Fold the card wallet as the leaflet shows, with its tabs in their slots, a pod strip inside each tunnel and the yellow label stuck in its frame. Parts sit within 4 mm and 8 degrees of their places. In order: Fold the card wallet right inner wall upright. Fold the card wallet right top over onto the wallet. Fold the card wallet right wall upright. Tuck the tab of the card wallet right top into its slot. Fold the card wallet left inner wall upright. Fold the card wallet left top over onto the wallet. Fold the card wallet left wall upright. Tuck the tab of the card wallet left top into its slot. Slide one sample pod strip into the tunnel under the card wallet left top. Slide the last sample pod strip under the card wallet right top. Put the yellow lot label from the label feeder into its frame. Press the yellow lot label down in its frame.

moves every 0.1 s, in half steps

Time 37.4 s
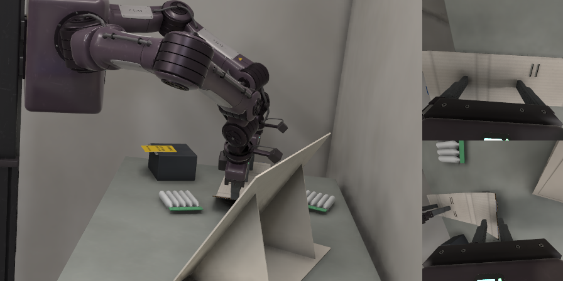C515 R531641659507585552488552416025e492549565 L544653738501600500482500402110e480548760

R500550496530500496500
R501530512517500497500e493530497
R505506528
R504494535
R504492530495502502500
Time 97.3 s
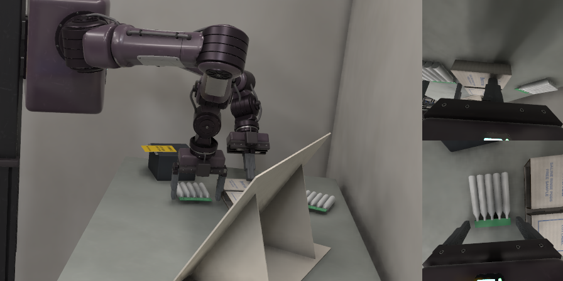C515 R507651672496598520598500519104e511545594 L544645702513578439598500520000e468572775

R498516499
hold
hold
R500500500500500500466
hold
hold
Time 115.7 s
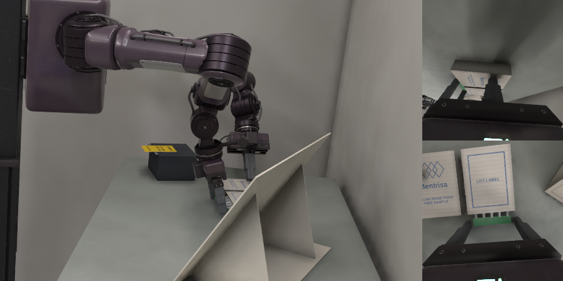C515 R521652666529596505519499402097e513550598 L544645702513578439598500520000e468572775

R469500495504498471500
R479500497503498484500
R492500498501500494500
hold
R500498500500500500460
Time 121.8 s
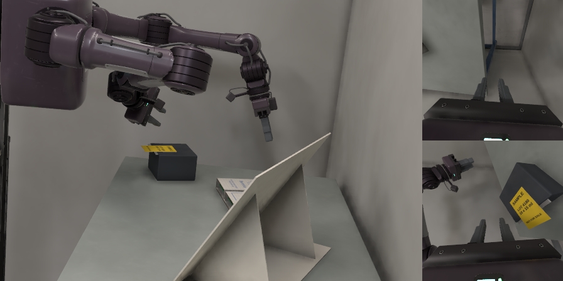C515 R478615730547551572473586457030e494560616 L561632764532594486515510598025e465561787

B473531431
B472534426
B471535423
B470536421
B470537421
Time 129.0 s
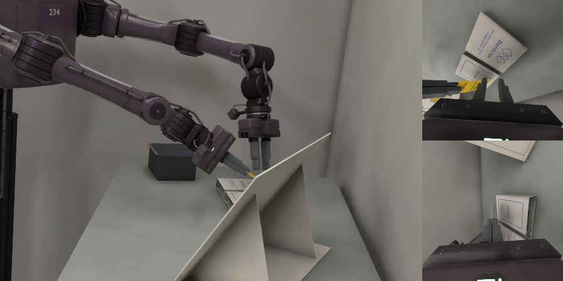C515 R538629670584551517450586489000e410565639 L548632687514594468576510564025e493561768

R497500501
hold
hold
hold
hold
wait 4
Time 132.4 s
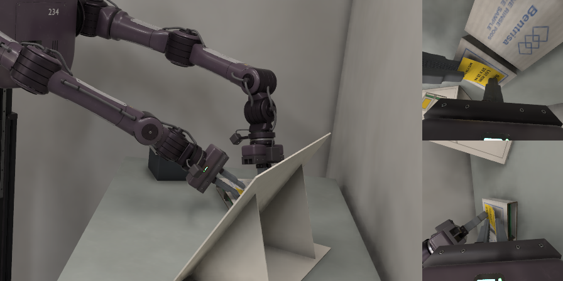C515 R535641668585551516450586489012e410572641 L551645672515594468575510565000e488565745

R470496493e487490474
R465494490e483490470
R464492492e482490472 L495502502
R467484496e482486472 L487490500
R469470495e480480471 L477476498
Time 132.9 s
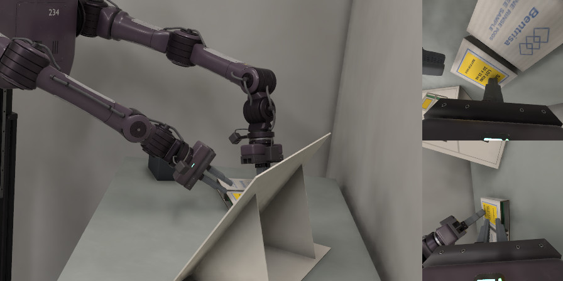C515 R527639666585551515450586489012e405568632 L550644671515594469575510565000e489565746

R469462495e480476471 L463478494
R469460497e481476474 L452492494
R478478499e491488487 L464512497
R495490498 L486520498
L496518500
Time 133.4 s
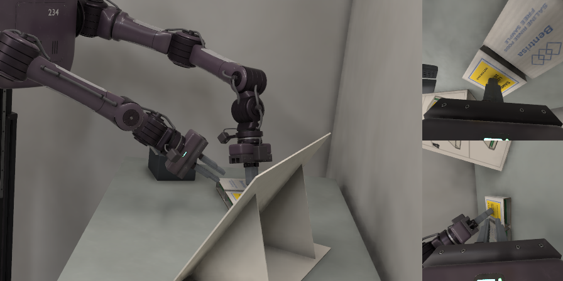C515 R522632666585551515450586489012e400563626 L543645670515594469575510565000e490567752

L496502500
L487488499
L478476496
L465480495
L459496494
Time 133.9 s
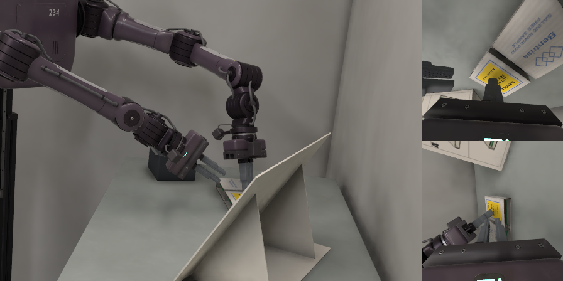C515 R522633666585551516450586489012e400563626 L538643669515594469575510565000e491567755

R496498500 L471514496
L488522497
L496518500
L497506501
hold
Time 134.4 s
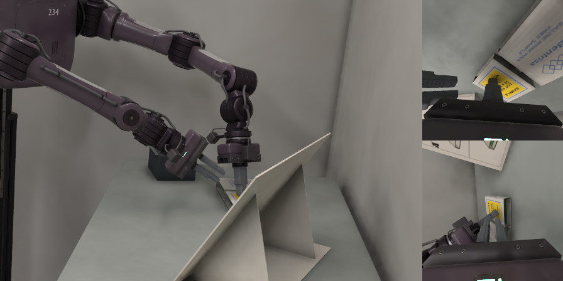C515 R522633666585551516450586489012e400563626 L536645669515594468575510565000e490569756

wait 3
R500500500
hold
hold
R497498497
hold
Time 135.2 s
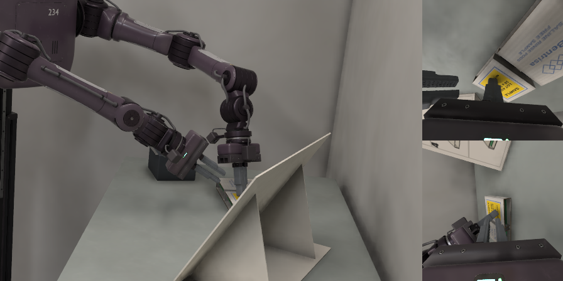C515 R522633666585551516450586489012e401564626 L536645669515594468575510565000e490569755

R496494498501500498538 L497502501
R492478498 L498482504
R486462498 L500458509500500500540e505478502
R481452498 L511442525498500499540e509472515
R478452499 L519444546500500500540e506472529
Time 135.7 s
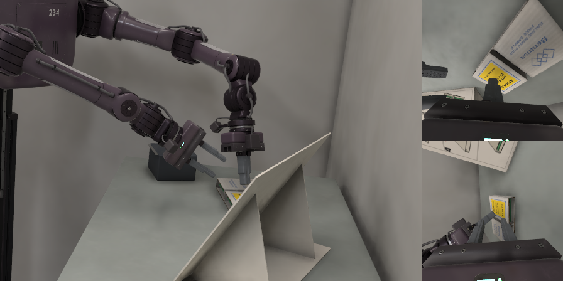C515 R519625665585550516451586490044e398560623 L538637673515594468575510565000e492565759

R487470500 L527450561500500500540e507478534
R496492500 L533452568500500500540
L536454571500500500540
L532456565500500500540
L517472541500500500535
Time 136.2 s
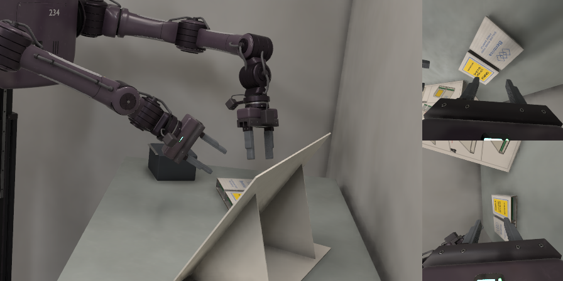C515 R519623665585550516451586490050e397558622 L548625690515593468575510565066e493559771

hold
hold
hold
hold
hold
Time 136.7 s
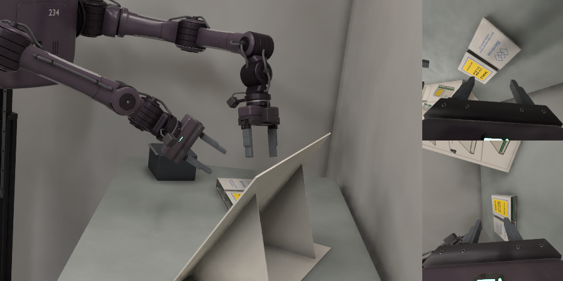C515 R519623665585550516451586490050e396558622 L548625690515594468575510565080e493559772

L497498501
hold
R496496500
hold
hold
hold
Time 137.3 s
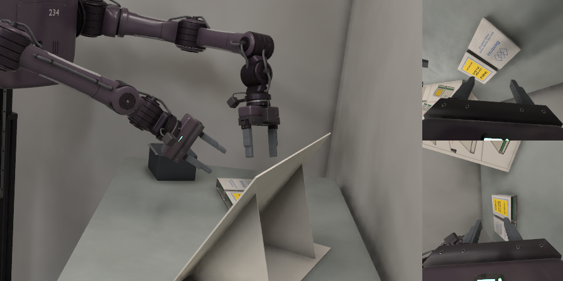C515 R519623665585550516451586490050e396557622 L548625691515594468575510565080e493559772

hold
hold
hold
hold
hold
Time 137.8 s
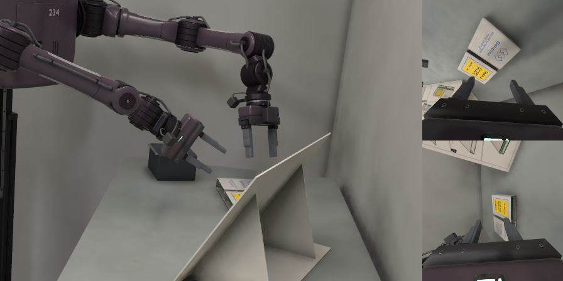C515 R519623665585550516451586490050e396557622 L548625691515594468575510565080e493559772

done
